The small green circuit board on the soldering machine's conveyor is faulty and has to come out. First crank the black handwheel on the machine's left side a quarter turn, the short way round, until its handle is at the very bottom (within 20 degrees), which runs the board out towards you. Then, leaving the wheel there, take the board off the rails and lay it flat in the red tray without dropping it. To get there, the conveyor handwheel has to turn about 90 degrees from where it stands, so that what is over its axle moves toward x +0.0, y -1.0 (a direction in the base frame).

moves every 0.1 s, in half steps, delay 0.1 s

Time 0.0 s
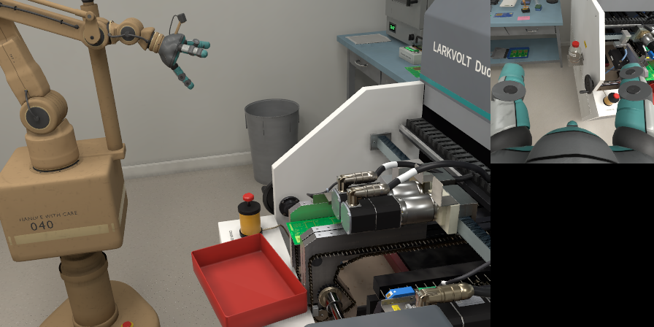C525 R461594648588547499478540411133t500420620i570540620m430540620e309539650

hold
R500506500
R500518500e500518500
R500532500e498536501
R500538500e496546500
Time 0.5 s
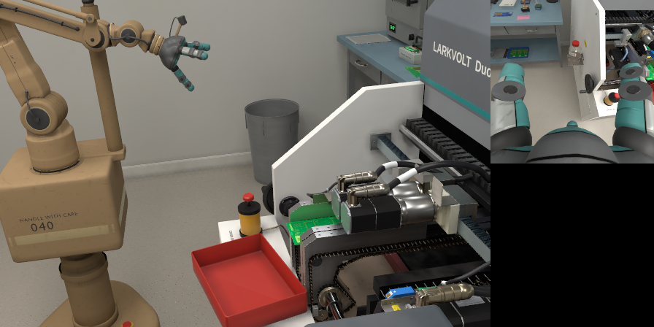C525 R461597648588547499478540411133t500420620i570540620m430540620e310540649

R500528500e498534501
hold
hold
hold
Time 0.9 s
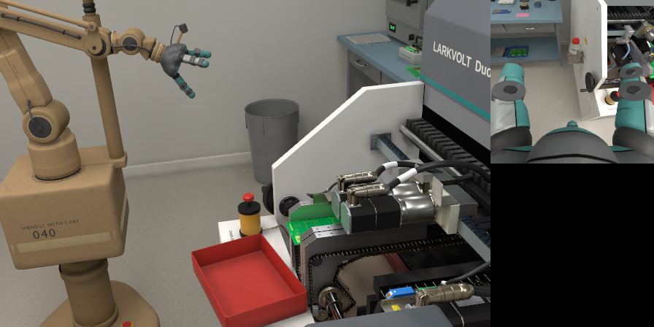C525 R461601648588547499478540411133t500420620i570540620m430540620e309547650

hold
hold
R492518481500496504500t500502500i498499500m502499500
R488538460499490509500t500506500i495497500m505497500
R483556438498486512500t500509500i493496500m507496500
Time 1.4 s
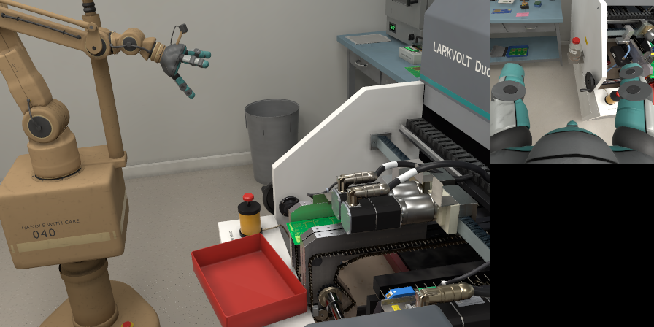C525 R460603647588548500478540411133t500420620i569540620m431540620e309546650

R480568426497482514500t500510499i492495499m508495499
R480576420498480516500t500511499i491495499m509495499
R484578418500480515500t500511500i491495500m509495500
R488582418499478513500t500511500i491495500m509495500
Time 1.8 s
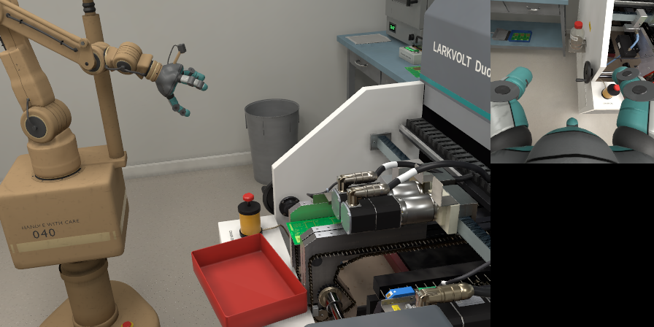C525 R457616633583556510485537408116t500432619i559534620m441534620e317545654

R494586422497478514500t500511500i490494500m510494500
R505592429496478512500t500512500i490494500m510494500
R517594435498480512500t500512500i490494500m510494500
R532598446498480512500t500512500i490494500m510494500
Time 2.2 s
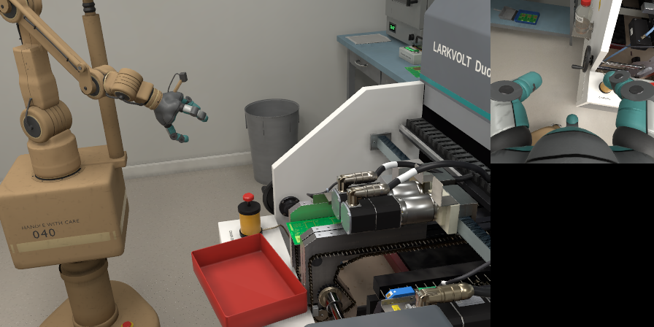C525 R456634617575562521497536407092t500445620i549528620m451528620e338543647

R544598460495482513500t500512500i490494500m510494500
R557594481489484515500t500512500i490494500m510494500
R565588501483488518500t500505500i490494500m510494500
R574578524478492520500t500505500i495497500m505497500
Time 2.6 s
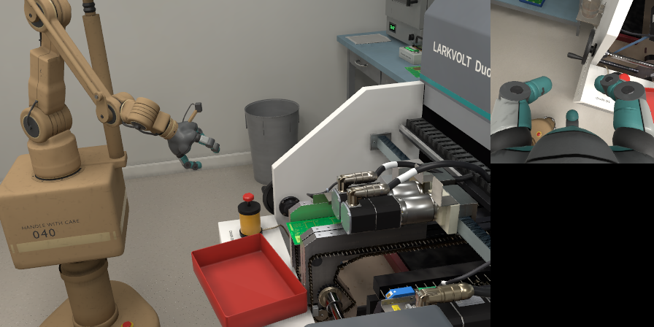C525 R464654609567569528507533406066t500459620i538522620m462522620e363549632

R578568542472496520500t500501500i499499500m501499500
R577556555467498520500t500506499i494497498m506497498
R573546561465500519500t500501500i498499500m502499500
R566538561463502520500t500503499i495497498m505497498
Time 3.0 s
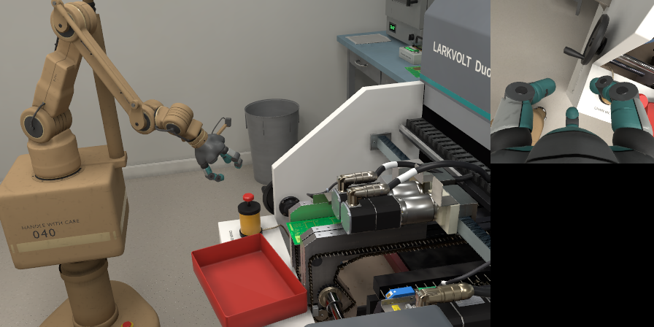C525 R479669616556581517507516401055t500463620i533519620m467519620e380557633

R560534557465504519500t500499500i500500501m500500501
R552532548466504516500
R544530538467502515500i501501501m499501501
R532522526475502512500
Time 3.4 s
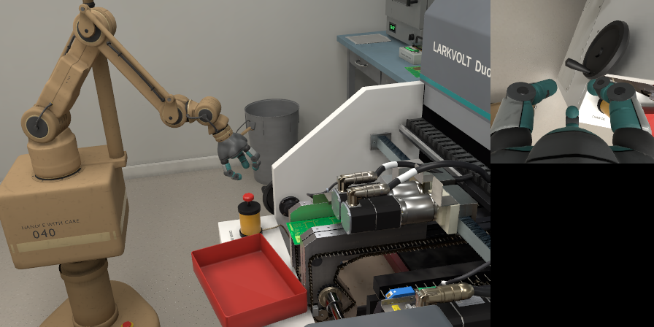C525 R492677627544590494505491401050t500464619i531518620m469518620e391563641

R520516518482502509500
R509508507
hold
hold
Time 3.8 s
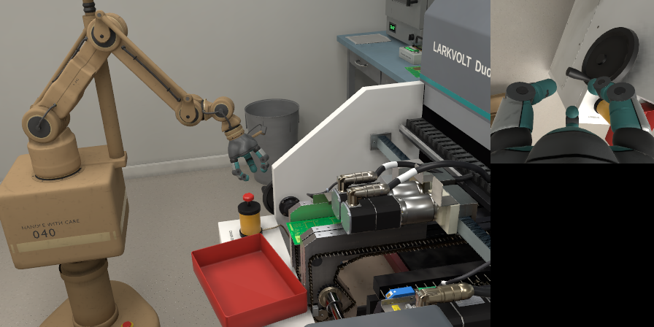C525 R497681631538591481505478403051t500464619i531518620m469518620e397568646

R498498501
hold
hold
R507518497t500503501i496498500m504498500
R517536493t500506501i493496500m507496500
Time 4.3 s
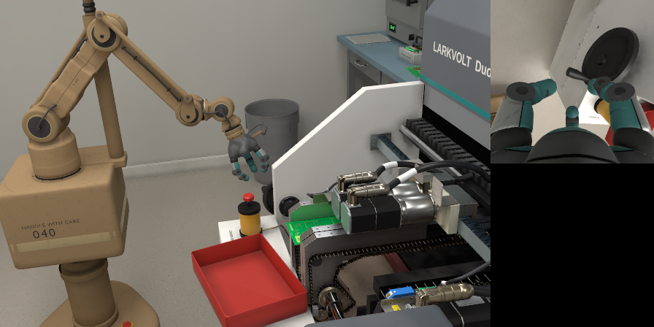C525 R497681631538591482505478403051t500464619i531518620m469518620e397567646

R524548490t500509500i491495499m509495499
R524548490t500511499i489494499m511494499
R520544492t500512499i489493502m511493502
R517534493t500510500i490494503m510494503
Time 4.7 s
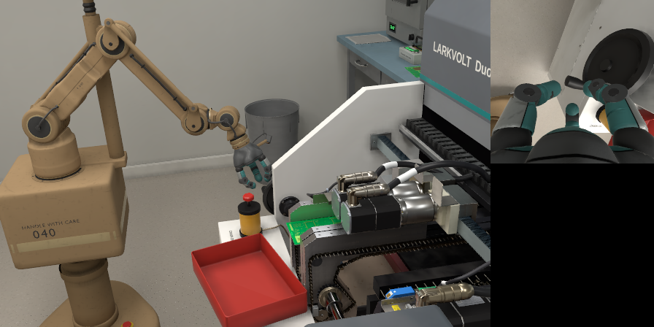C525 R501689630538591482505478403035t500472620i524514620m476514620e403574645

R508520494t500507497i490494495m510494495
Rt500514491i481489481m519489481
Rt500516487i480488476m520488476
Rt500518486i481489477m519489478
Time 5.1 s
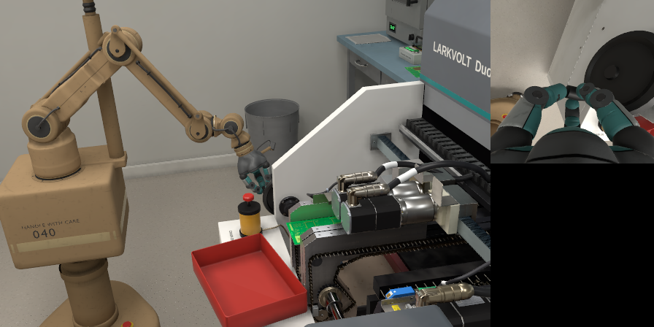C525 R503694629538591482505478403015t500480619i515509620m486508620e406578644

R498498496t500519485i477487473m522487473
Rt500519484i476486471m524486471
hold
Rt500519484
R498498496500500500500
R500502496
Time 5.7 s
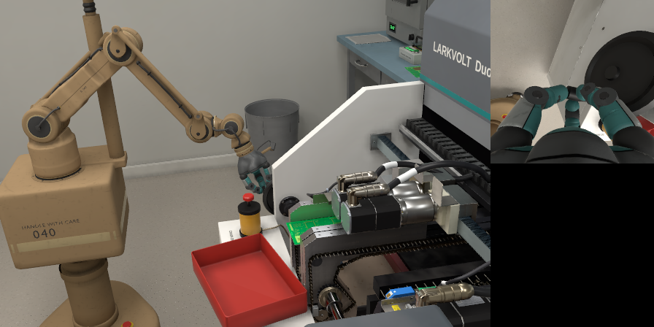C525 R503694629538591481505478403015t500482618i515509619m485509619e407578644

R500508496
R502518495
R504530494
R508538494
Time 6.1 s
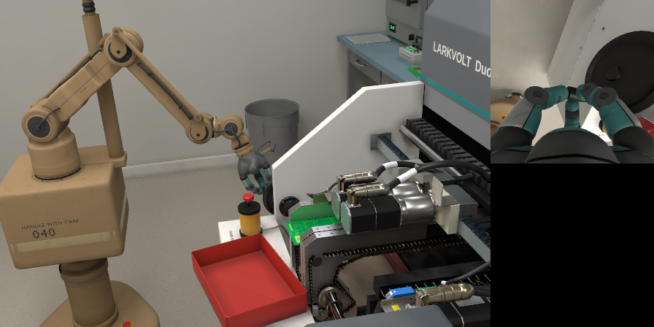C525 R504696630539590481505477403015t500483617i516509619m485509619e407579645

R516542496
R524544495
R533544495
R539542495t500515488m525486470
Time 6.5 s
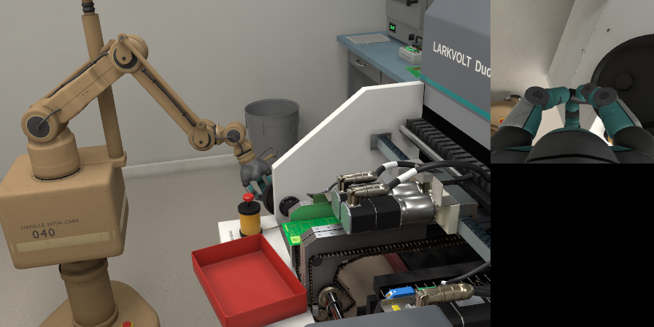C525 R506702630539590481505477403014t500485615i515509618m484509619e411584645

R545536494
R549528493
R552520494t500513490i478487475m528484468
R551510492
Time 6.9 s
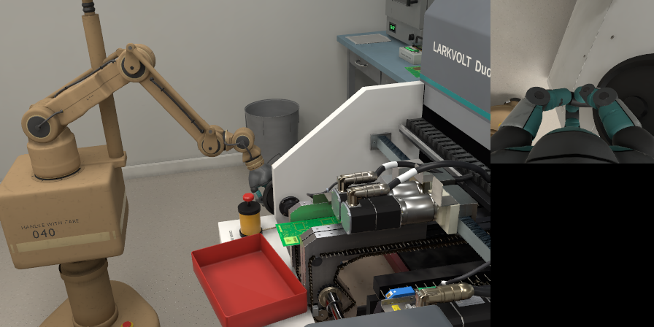C525 R512708632538591482505479402013t500487613i513507616m480512621e415592645

R546502490
R531498487t500511492i481489478m531482465
hold
hold
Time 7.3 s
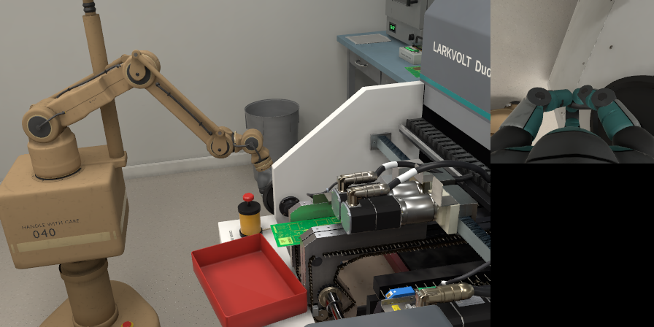C525 R518710633538591483504480402012t500489612i510506614m477513623e418597645

hold
R501490482t500505496i490494490m520488485
R495488483t500500499i499500500m501500500
R488486481t500499500i500500499m500500499
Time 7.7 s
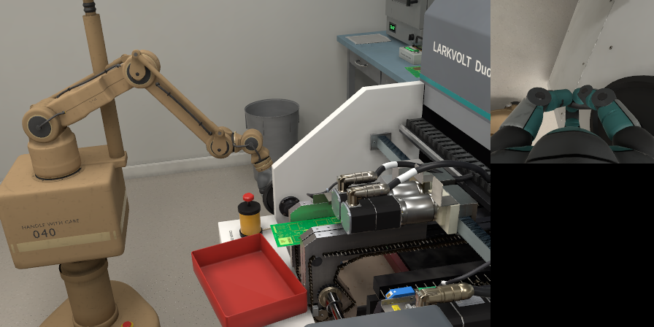C525 R518709633539591483505480402013t500488613i511506615m477513623e417597645

R482484483i500500499m499500499
R477470492t500503498i500500499
R470452500t500505496m498501500
R460436503497496499500t500502496i503502499m495503499
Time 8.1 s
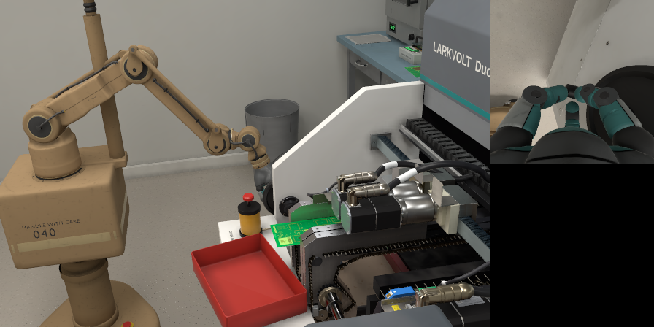C525 R515705631538591482505478402018t500483615i513508616m477513622e416593645

R453430506498492496500t500489502i510506502m494504498
R440422496498488494500t500482505i515509503m493504498
R427418480498486494500t500482506i515509504m494504499
R423424460497486493500
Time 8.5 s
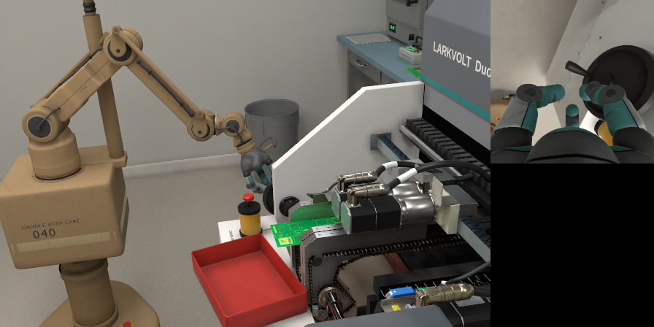C525 R504690631542589483510477403035t500474617i522513617m471516620e406578645

R426434442497486493500t500493502i507504502m498501500
R432444424497488493500
R438452411497488493500
R445460404497490493500
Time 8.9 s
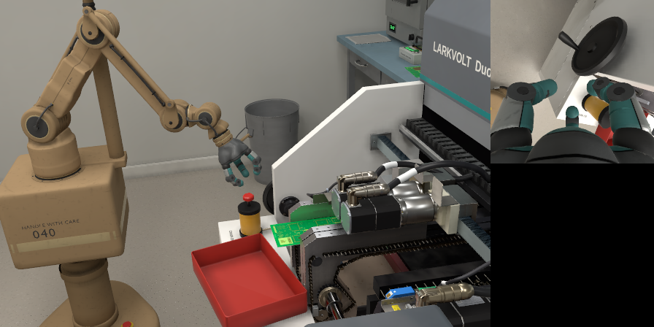C525 R490677618548587486518474405050t500465619i530517619m469518620e392564640

R451466397497490493500
R459472394496492491500
R463478390495492489500
R470482389497492486500
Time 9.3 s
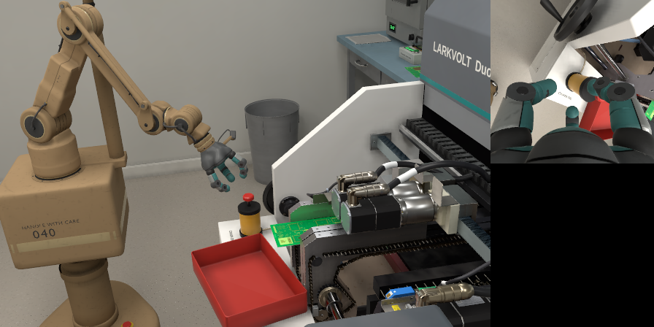C525 R480671597554583488523471407051t500464619i531518619m469518620e382558632

R477484386496492484500
R486488382497492482500
R495492381496492480500
R503496382497494477500
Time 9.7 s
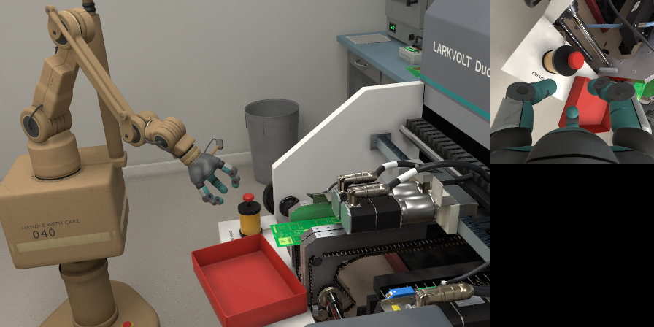C525 R477668574564576490525467409051t500464619i531518619m469518620e378559622

R511500385498492475500
R519502384497492471500
R523504387497490467500
R525504392497490462500
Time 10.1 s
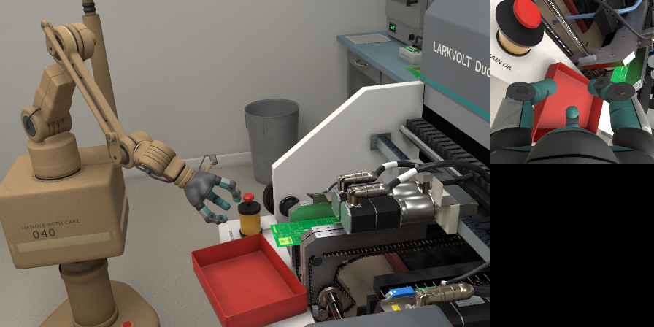C525 R480668550578563493524461411051t500464619i531518619m469518620e380567608

R527506398499490461500
R528506411501490461500
R528506421501490461500
R527506433499490460500
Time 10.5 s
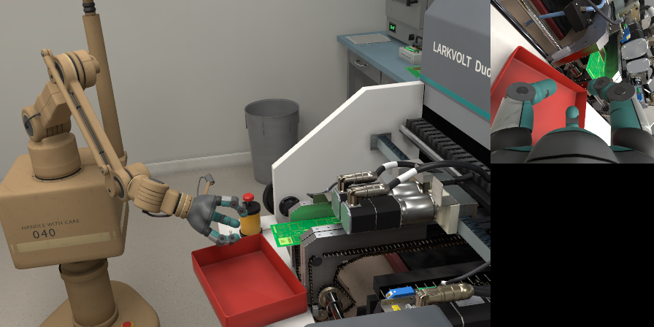C525 R486669530592540500519455413051t500464619i531518619m469518620e383582593

R527506444499488460500
R525504455502490462500
R522504465501490465500
R519502477499492472500
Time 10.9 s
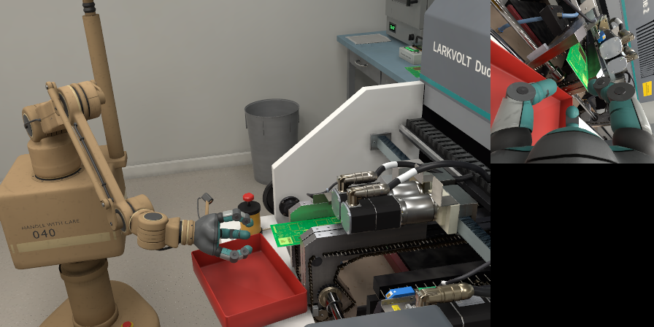C525 R491670519599514507513451414051t500464619i531518619m469518620e386600582

R511502485501494480500
R506500493
R502500499500500496500
hold
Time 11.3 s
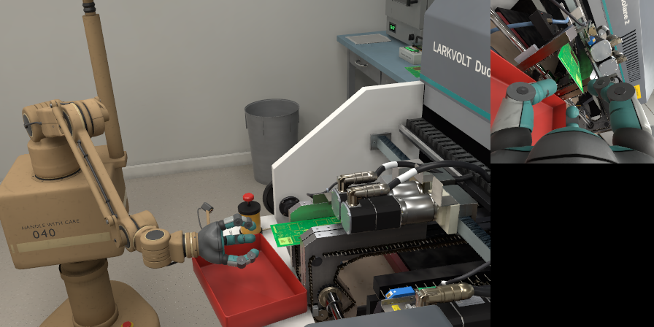C525 R493671516599502510510450414051t500464619i531518619m469518620e387611579

hold
R516500502t500501500i499499500m502499499
R535500505t500504500i496498500m505497499
R548502506m505497500
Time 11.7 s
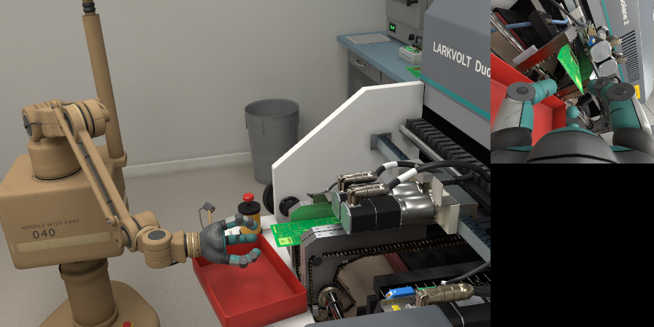C525 R495671516599501510510450414050t500465619i530518619m469518620e388612579

R548502506t500504500i496498500
R549502508t500504500i496498500m504498500
R548504506t500504500i496498500m505497500
R544502506t500504500i496498500
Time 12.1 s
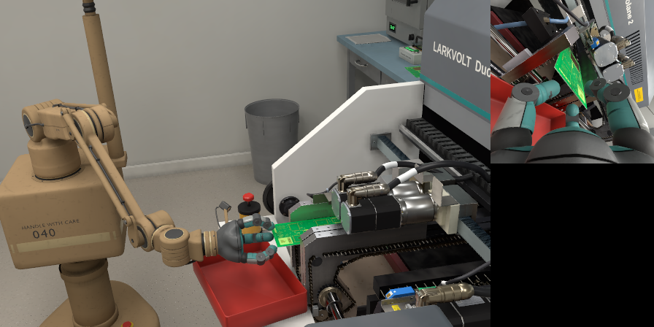C525 R505671517599502510510450414040t500469619i526515620m474515620e392617581

R532502504t500505500i496498500m505497500
R517500504t500505500i496498500m505497500
Rt500505500i496497500m505497500
R501498502t500505500i495497500m506496502
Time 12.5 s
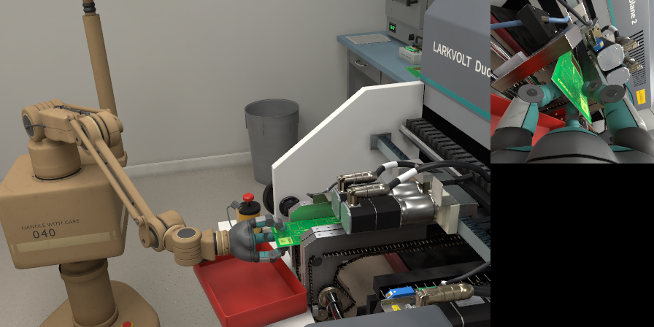C525 R511672518599502510510450414029t500475619i522513620m479512620e395622582

Rt500505500i495497501m506496502
Rt500505500i494497503m507496501
Rt500505500i494496502
Rt500505500i494496499m505497498
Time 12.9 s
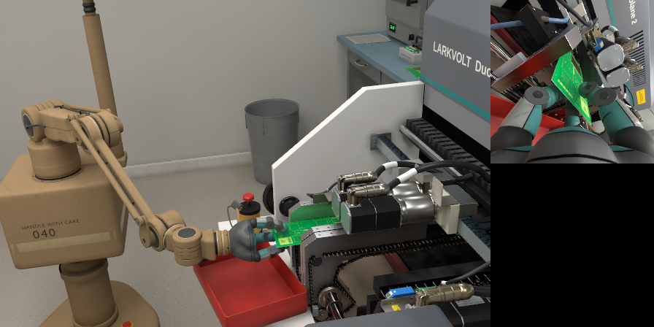C525 R511672518599502510509450414019t500480620i519511623m484509623e395622582

Rt500505500i494496497m504498498
Rt500505500
Rt500506500
Rt500505499
